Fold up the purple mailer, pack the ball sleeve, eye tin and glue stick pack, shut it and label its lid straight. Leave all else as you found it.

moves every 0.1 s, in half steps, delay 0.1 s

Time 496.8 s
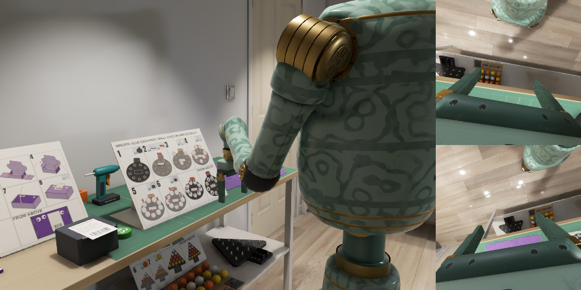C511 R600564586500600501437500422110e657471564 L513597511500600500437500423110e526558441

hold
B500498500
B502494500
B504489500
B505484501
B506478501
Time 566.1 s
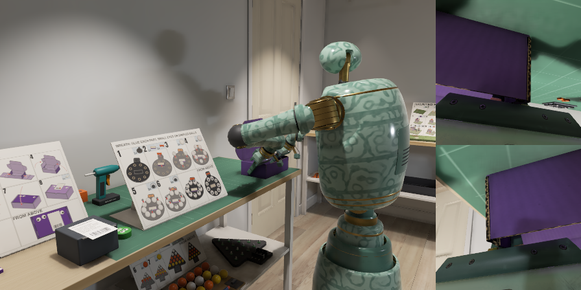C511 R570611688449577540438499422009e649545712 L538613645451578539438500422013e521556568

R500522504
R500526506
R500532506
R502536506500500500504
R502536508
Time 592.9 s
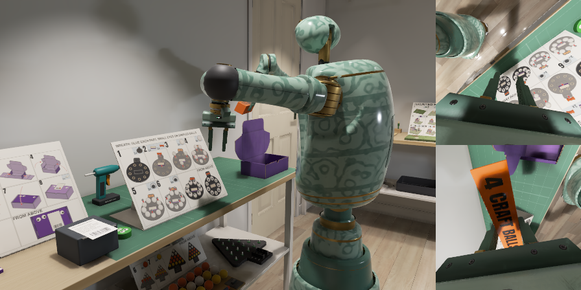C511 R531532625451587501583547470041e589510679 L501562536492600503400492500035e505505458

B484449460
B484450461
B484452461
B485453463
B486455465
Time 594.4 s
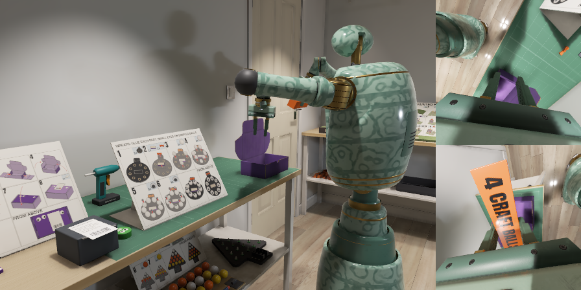C511 R602532688454587516570547446041e678510723 L546562613493600505405492531035e526505541

hold
hold
hold
R500502500 L500502500
R500514500e504502502 L500514500e498512502
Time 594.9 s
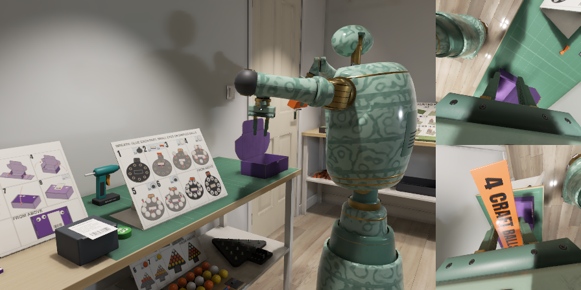C511 R602532688454587516570547446041e678510724 L546562613493600505405492531035e527505542

R500530500e506510504 L500530500e494528502
R498544502e504524506 L500544500e490540504
R498550500498500500500e502532506 L498552502e490544506
R500548500e500534506 L500550500e490544506
R502542500500500500500e498532506 L502542498e490540504
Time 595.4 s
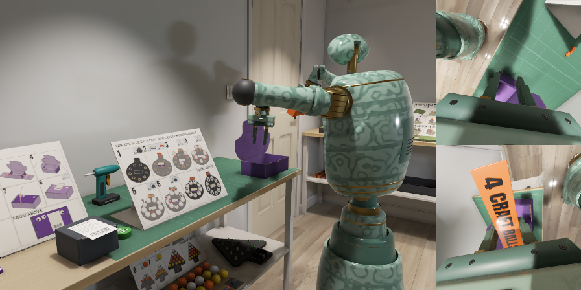C511 R601543688454587515570546446041e679515725 L545574613493600505405492531035e525513542

R504536498e496530508 L502536498e490536504
R502524498e496522506 L502524498e492528504
R502508498
hold
hold
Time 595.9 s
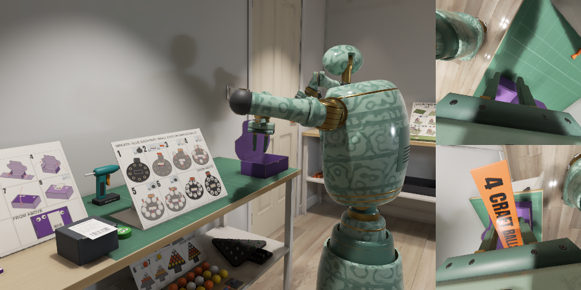C511 R601550688454587516570547446041e679522726 L545580613493600505405492531035e522521543

R502500498
hold
R494504496 L500500500
R476520479496500494500
R457540461490500488500
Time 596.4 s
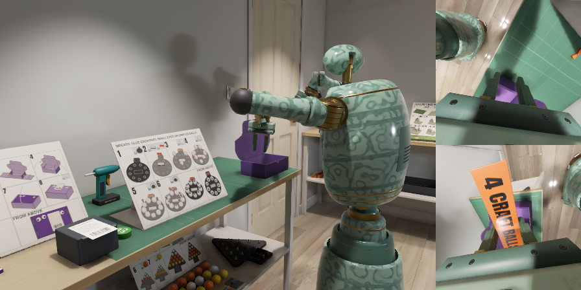C511 R601550687454588515570546445041e678521726 L546580613493600505405492531035e522521543

R437554446486500484500
R425564438484500480500
R422566434484500480500
R424566432484502480500
R424566432484502480500
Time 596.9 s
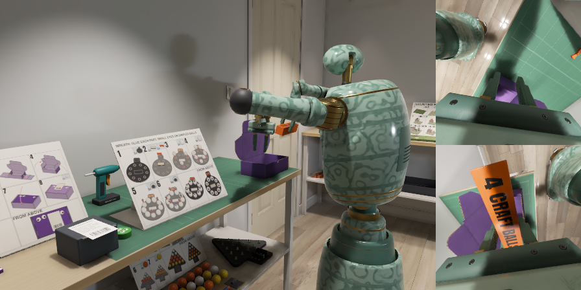C511 R582567672471596503577525441041e650524723 L546580613493600505405492531035e522521543

R424566434482500480500
R423570438482500480500
R429574446484500482500
R447572471490500492500
R466560493496500500500e482556480
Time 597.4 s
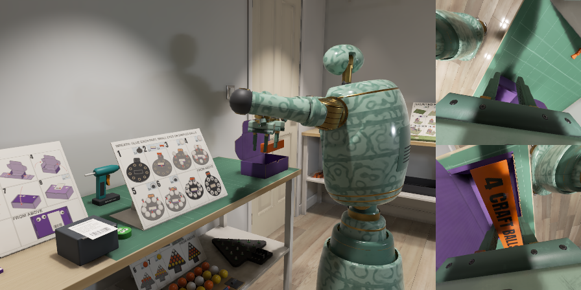C511 R562586656491599489579500438041e624535710 L545580613493600505405492531035e522521543

R486534502
hold
R500500500
hold
hold
hold
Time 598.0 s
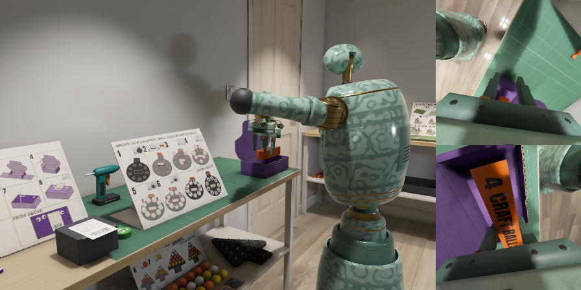C511 R559592656490599488579500438041e622542707 L546580613493600505405492531035e522521543

R502498500
R502498502
hold
R502498500
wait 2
R500510500
R500530500
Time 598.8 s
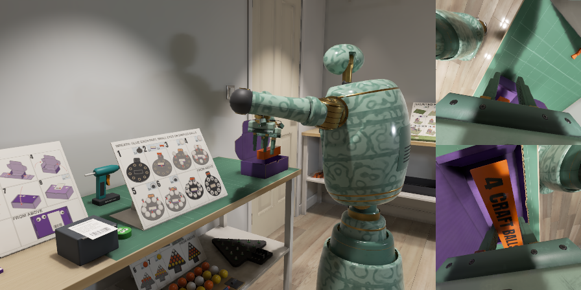C511 R559592657490599488579501438041e622542707 L546580613493600505405492531035e522521543

R500548502
R500560502
R500560502
R500556502
R500544500
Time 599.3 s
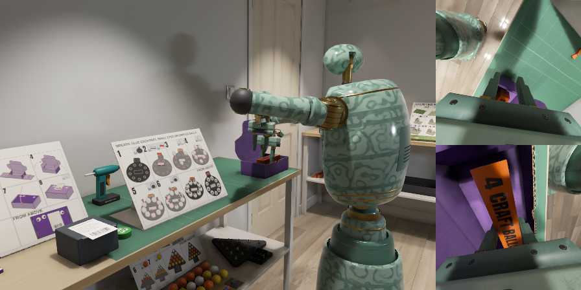C511 R559605657490599488579500438041e623551706 L546580613493600505405492531035e522521543

R500530500500500500515
R500514500
R500504500
hold
hold
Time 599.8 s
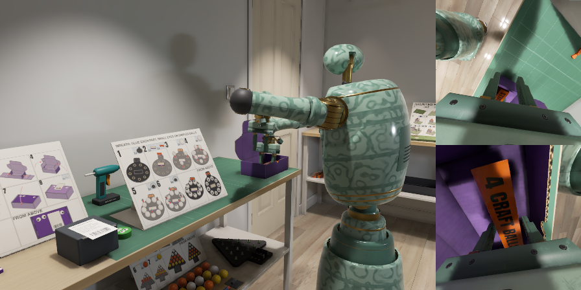C511 R559612657491599488579500438056e623555705 L546580613493600505405492531035e522521543

R502494500 L498498496500502500506
R502466500 L485490478500506500500
R502432500 L467482455500512502509
R504404500500504500500 L452476435500518502500
R510394504500510500503 L442474425498520502509
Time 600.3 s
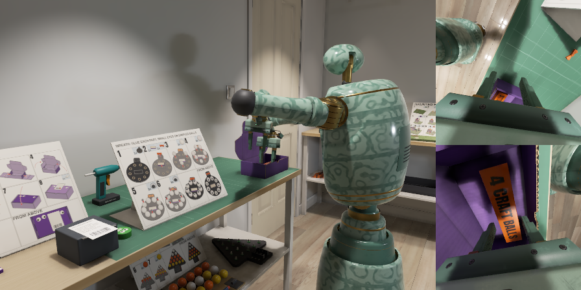C511 R559602658490599488578500438056e623551707 L540578606493600506408491537050e524522536

R522416517500534502500 L440472421498522502500
R535444527500558504500 L440472423498522502505
R543460533500570504500 L450476433498518502500
R547464535500574504503 L461482447498514502500
R547466535498574504500e549456529 L477488471498508502500
